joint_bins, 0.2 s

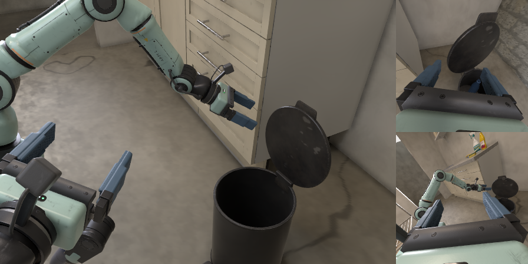R joints 10 14 7 88 62 93 79, 374 -79 858, -10 99 -7, 96 8 -28, 94. L joints 31 31 -5 95 144 31 15, 497 502 549, 84 22 -49, 25 -97 0, 94. Torso joints 17. Camera 615 -356 1155, -24 74 -62, 95 31 0

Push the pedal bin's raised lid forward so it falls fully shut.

128 128 128 128 128 128 128 255 134 120 128 128 122 125 137 255 128
